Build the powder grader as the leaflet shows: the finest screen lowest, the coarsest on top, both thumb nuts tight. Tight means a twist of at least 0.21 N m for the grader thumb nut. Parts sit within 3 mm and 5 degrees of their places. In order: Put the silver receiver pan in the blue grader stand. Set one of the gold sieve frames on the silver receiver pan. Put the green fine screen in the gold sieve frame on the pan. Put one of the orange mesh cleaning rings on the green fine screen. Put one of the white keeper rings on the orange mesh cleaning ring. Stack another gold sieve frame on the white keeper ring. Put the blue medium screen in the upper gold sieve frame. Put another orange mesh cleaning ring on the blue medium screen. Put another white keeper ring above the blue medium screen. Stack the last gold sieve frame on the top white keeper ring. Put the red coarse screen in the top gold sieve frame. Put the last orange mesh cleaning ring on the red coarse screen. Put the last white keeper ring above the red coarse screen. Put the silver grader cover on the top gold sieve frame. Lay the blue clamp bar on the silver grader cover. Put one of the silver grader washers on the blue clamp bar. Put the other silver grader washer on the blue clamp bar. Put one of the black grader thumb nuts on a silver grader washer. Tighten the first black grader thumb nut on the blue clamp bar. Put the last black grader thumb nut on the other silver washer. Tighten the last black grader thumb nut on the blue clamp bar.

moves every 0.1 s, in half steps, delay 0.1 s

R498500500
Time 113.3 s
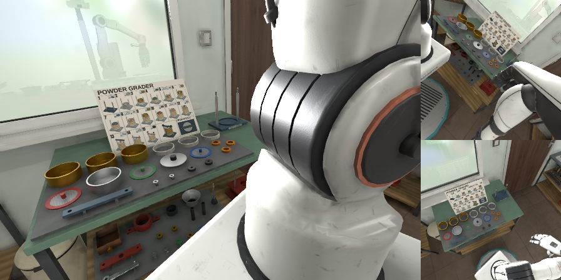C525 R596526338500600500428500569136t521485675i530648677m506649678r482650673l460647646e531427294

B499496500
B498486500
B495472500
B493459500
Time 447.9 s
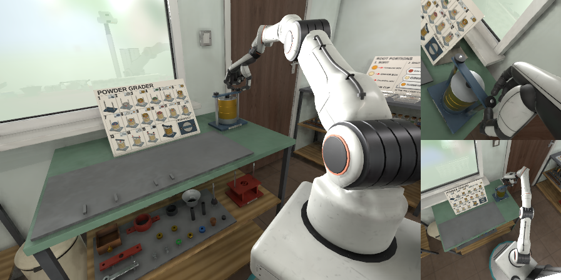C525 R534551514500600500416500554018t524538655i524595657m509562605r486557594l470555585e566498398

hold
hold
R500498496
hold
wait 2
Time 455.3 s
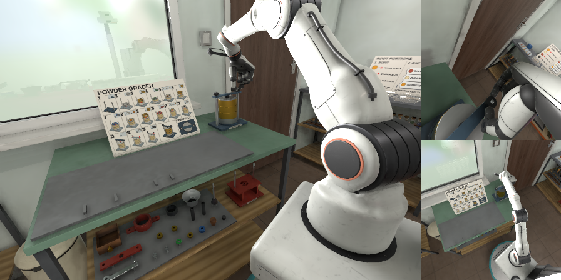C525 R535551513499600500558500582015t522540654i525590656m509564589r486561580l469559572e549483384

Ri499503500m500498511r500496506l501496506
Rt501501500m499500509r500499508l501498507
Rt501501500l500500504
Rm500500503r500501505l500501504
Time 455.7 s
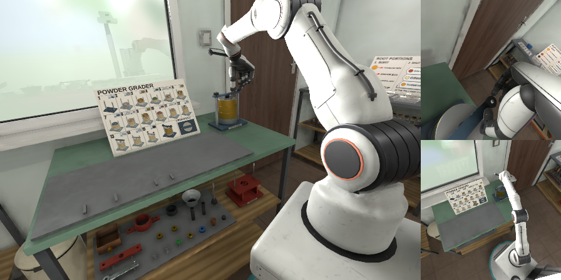C525 R535551513499600500558500582019t523538655i524595656m509561602r486556588l469556580e549483384

Rm500500502r500500503l501500502
hold
Rr500500501l501499501
hold
Rl500499501
R500498498
hold
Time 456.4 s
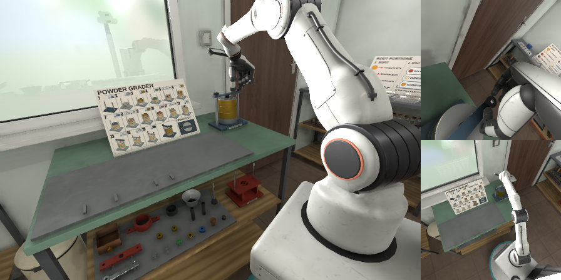C525 R535551513499600500558500581019t524538655i524595656m509561605r486557594l470555585e549483384

hold
R500482498
R502466496t500497500i500503500
R505452490500496500500t498491504i498508504
R511450483500490500500t495489511i498510511
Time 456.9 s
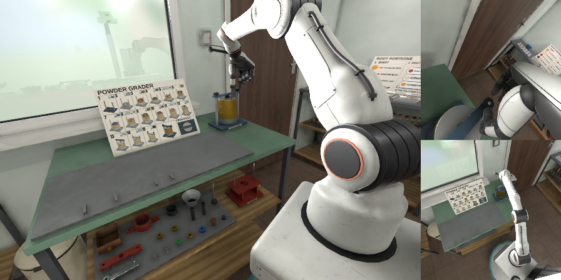C525 R535547513500600500558500582021t524537655i524597656m509562605r486557594l470555585e549483384

R523456464500482500500i498507509
R532466446500474500500t499496506i499504506
R539472439500468500500
R541476437500468500500
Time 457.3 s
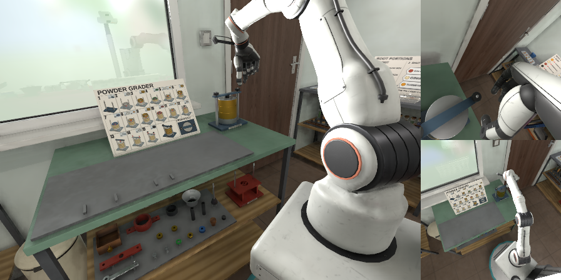C525 R540539505500600500544500590037t520526666i521607667m509562605r486557594l470555585e553474375

R539478439500470500500
R535478445500472502500
R526484458500480502500
R516490473498488500500
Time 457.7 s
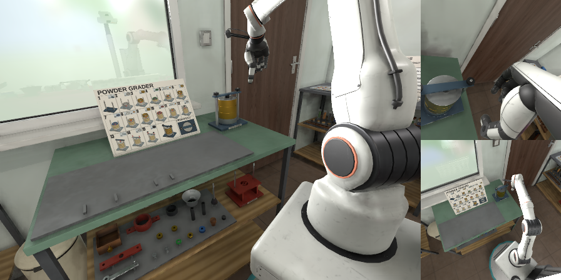C525 R548535492500600501522499597037t521526666i521607668m509562605r486557594l470555585e561464359

R507494487498494500500
hold
hold
hold
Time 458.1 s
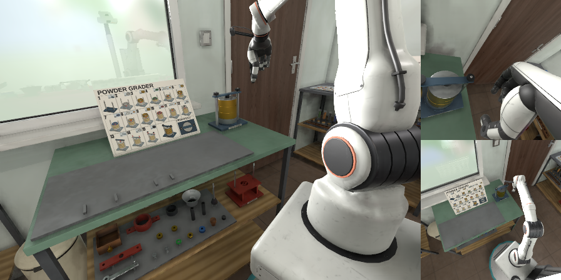C525 R549534490500600501518499598037t521526666i521607668m509562605r486557594l470555585e562462355

hold
hold
hold
hold
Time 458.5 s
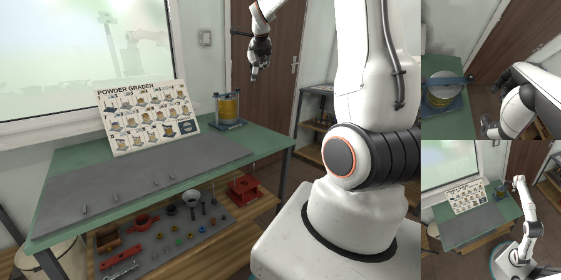C525 R549534490500600500518500598037t521526666i521607668m509562605r486557594l470555585e562462355

hold
hold
hold
hold
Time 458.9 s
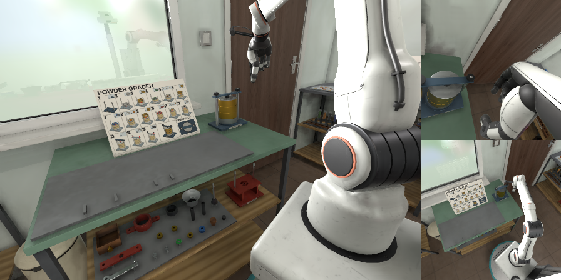C525 R549534490500600500518500598037t521526666i521607668m509562605r486557594l470555585e562462355

done
